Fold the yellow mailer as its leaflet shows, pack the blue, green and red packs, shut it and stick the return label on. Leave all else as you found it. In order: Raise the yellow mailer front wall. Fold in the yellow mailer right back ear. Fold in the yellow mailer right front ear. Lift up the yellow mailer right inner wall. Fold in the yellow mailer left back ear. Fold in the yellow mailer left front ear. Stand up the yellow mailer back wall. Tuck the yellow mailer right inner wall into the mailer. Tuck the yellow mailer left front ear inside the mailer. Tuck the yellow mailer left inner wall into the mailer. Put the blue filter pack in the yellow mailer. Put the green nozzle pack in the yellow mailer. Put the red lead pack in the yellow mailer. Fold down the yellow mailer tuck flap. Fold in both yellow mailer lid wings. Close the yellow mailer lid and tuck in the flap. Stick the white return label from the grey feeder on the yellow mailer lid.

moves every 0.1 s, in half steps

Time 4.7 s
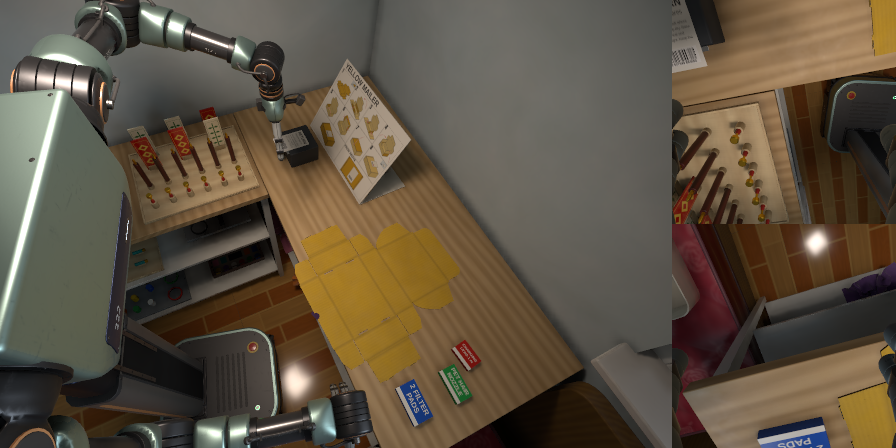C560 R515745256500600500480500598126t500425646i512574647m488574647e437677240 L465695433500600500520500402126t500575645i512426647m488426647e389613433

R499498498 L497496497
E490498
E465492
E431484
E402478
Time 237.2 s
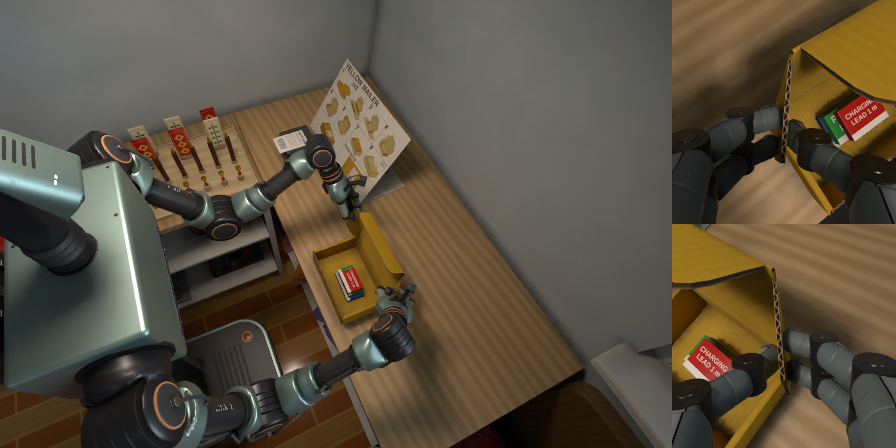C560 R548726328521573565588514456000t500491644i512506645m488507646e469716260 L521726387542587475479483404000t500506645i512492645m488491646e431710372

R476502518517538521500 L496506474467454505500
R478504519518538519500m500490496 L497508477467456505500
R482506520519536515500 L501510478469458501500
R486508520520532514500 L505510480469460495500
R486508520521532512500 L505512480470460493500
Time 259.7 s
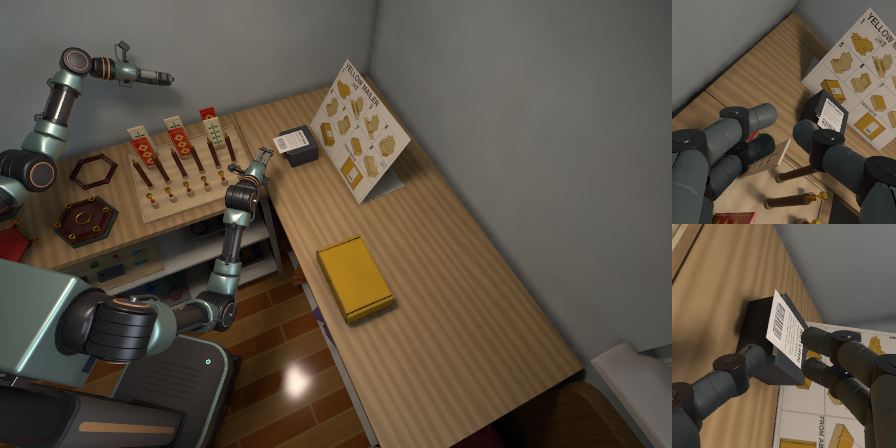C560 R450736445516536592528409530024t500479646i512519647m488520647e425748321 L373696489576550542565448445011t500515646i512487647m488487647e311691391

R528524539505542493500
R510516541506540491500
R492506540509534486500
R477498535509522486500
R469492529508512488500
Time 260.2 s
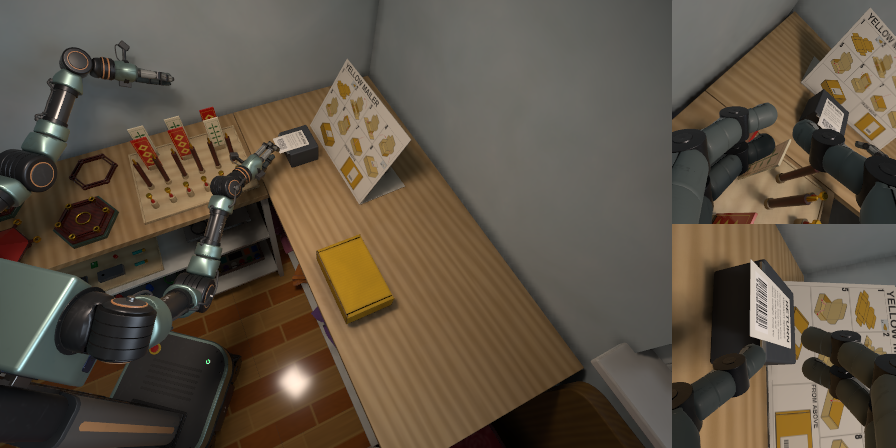C560 R454741457549527583528405514024t500479646i512519647m488520647e410744332 L373696489576550542565448445011t500515646i512487647m488487647e311691391

R479492517505506493500
hold
hold
hold
hold
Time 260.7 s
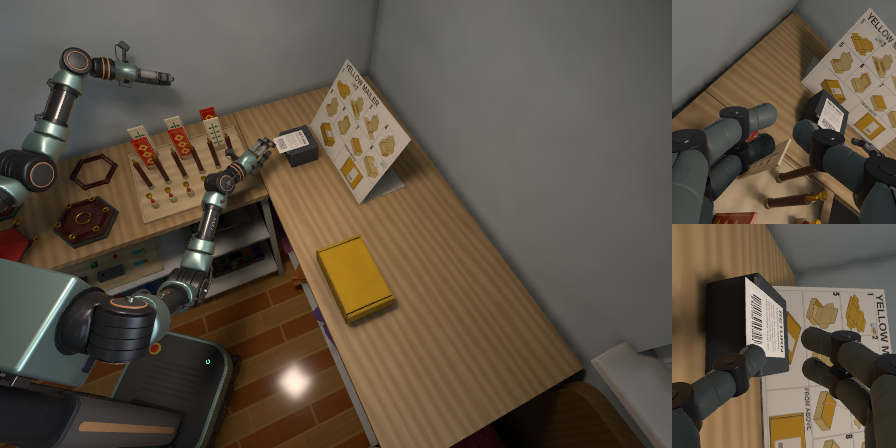C560 R451740460552524582525404512024t500479646i512519647m488520647e407743334 L373696489576550542565448445011t500515646i512487647m488487647e311691391

R499520506
R501542516502498498500
R504550522
R507542523500498500500
R512526528
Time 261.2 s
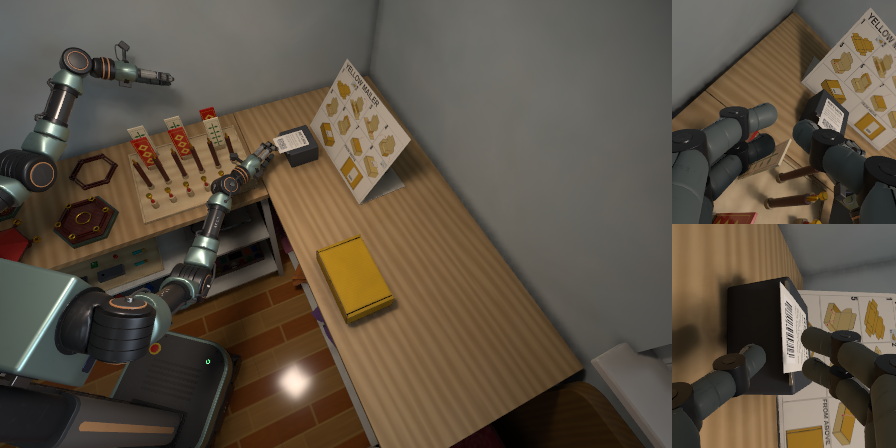C560 R452751465551523583524404512024t500479646i512520647m488520647e409741337 L373696489576550542565448445011t500515646i512487647m488487647e311691391

R519516533
R525504540
R527498539
R517496523
R505496505
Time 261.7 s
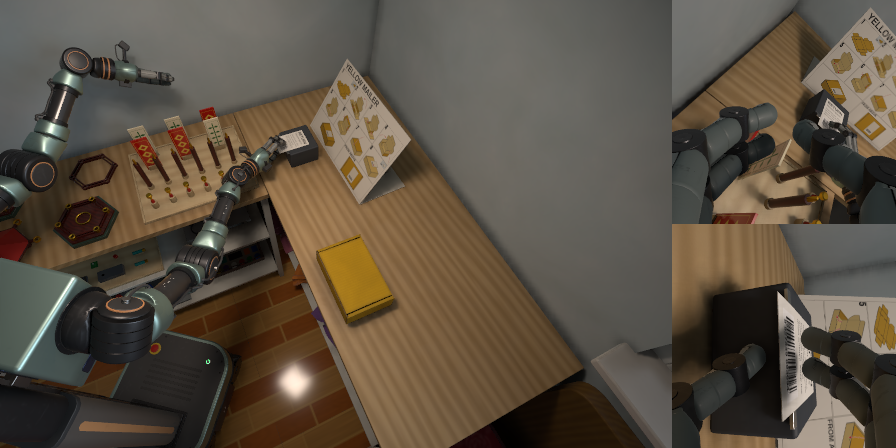C560 R458752474551523583524404512024t500479646i512520647m488520647e414732347 L373696489576550542565448445011t500515646i512487647m488487647e311691391

hold
Rt500505500i500496500m500496500
Ri500495500m500495500
Rt500506500i500495500
Rt500506500i500495500m500495500
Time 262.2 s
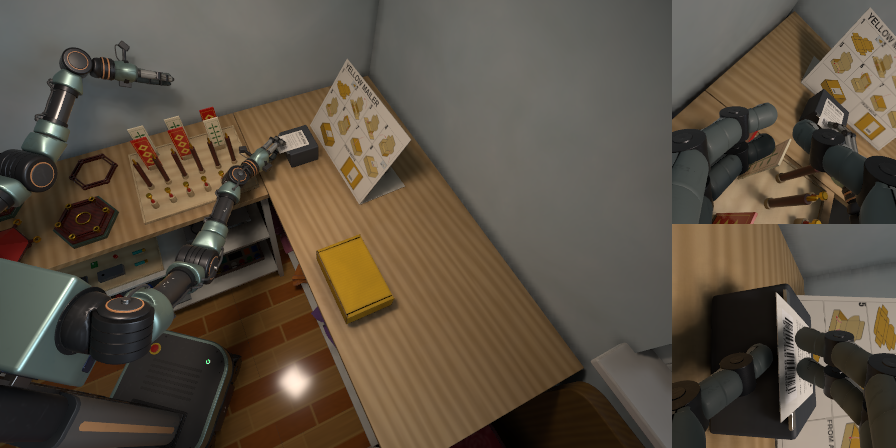C560 R458752474551523583524404512014t500484646i512515647m488516647e414732347 L373696489576550542565448445011t500515646i512487647m488487647e311691391

Rt500505500i500495500m500495500
Rt500506500i500495500m500495500
Rt500506500i500495500m500495500
Rt500505500i500495500m500495500
Rt500505500i500495500m500499500
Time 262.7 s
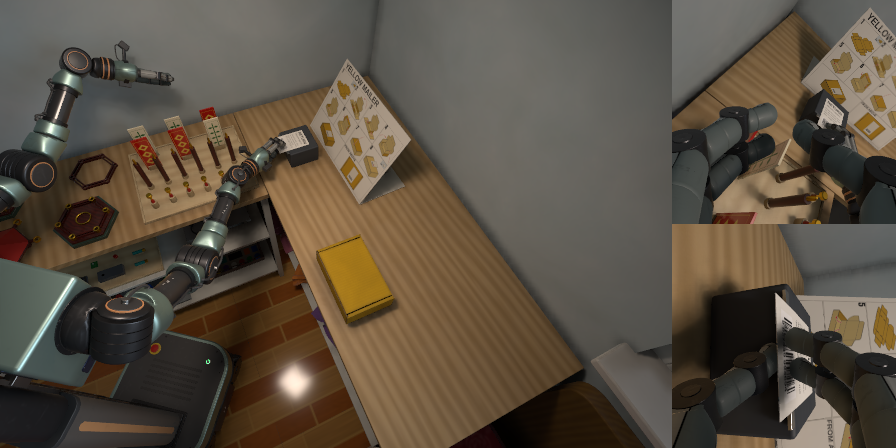C560 R458752474551523583524404512000t500492646i512508647m488511647e414732347 L373696489576550542565448445011t500515646i512487647m488487647e311691391

Rt500501499i500499499m500498499
Rt500504498i500498499m500496498
Rt500507496i500496497m500492497
Rt500508496i500494497m500492497
Rm500492497
Rm500492497
